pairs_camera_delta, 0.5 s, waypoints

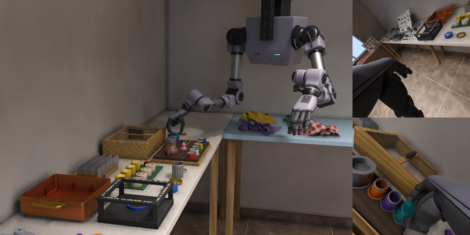R -3 82 2322, -1 98 20, -100 -2 6, 32, tips 15 21 124, 22 69 125, 5 68 125, -12 43 55, -28 40 51. L 487 45 1678, 0 98 20, 65 -15 75, 96, tips 15 12 123, 26 -105 124, 5 -106 125, -16 -106 122, -40 -102 103. Base. Camera 628, 0 -98 -20

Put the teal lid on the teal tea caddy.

R: position x=+1 y=+0 z=+1 rotation rx=+0.1 ry=+0.0 rz=-0.1 grip=+12 thumb thumb_x=+0 thumb_y=-7 thumb_z=+0 index index_x=+1 index_y=+8 index_z=+0 middle middle_x=+0 middle_y=+8 middle_z=+0 ring ring_x=+0 ring_y=-1 ring_z=+2 little little_x=+0 little_y=-1 little_z=+2 | L: position x=+0 y=+0 z=+0 | base forward=+0 left=+0 turn_left=+0.0
